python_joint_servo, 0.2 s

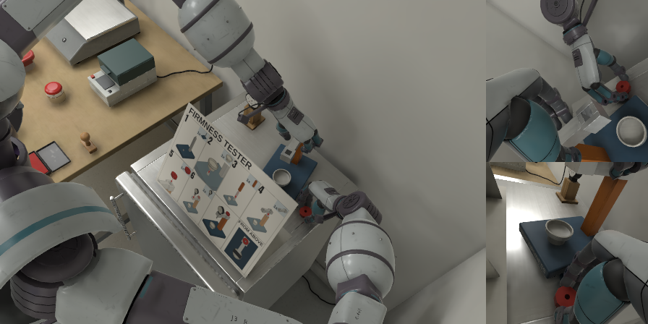R joints 81 60 -95 89 118 -42 -45, 642 -291 22, -18 13 -98, 55 84 1, 28, tips 21 33 153, 30 82 155, 6 80 153. L joints 124 10 -133 97 68 -18 29, 698 -153 190, 30 10 -95, -28 96 1, 39, tips 21 -28 153, 30 -88 155, 6 -87 155. Torso joints 549. Base. Camera 67 -531 1150, 40 37 -84, 74 -66 7
right.servo_j([1.411, 1.044, -1.665, 1.545, 2.062, -0.738, -0.778])
right.gripper.move(0.028)
right.move_thumb(0.021, 0.033, 0.153)
right.move_index(0.030, 0.082, 0.155)
right.move_middle(0.006, 0.080, 0.153)
left.servo_j([2.164, 0.168, -2.317, 1.692, 1.193, -0.315, 0.510])
left.gripper.move(0.039)
left.move_thumb(0.021, -0.028, 0.153)
left.move_index(0.030, -0.088, 0.155)
left.move_middle(0.006, -0.087, 0.155)
torso.move(0.549)
base.move(0.000, 0.000, 0.000)

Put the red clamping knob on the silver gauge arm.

right.servo_j([1.412, 1.043, -1.667, 1.544, 2.060, -0.741, -0.776])
right.gripper.move(0.013)
right.move_thumb(0.023, 0.048, 0.149)
right.move_index(0.029, 0.071, 0.152)
right.move_middle(0.006, 0.078, 0.153)
left.servo_j([2.165, 0.167, -2.316, 1.692, 1.195, -0.316, 0.510])
left.move_middle(0.006, -0.088, 0.155)
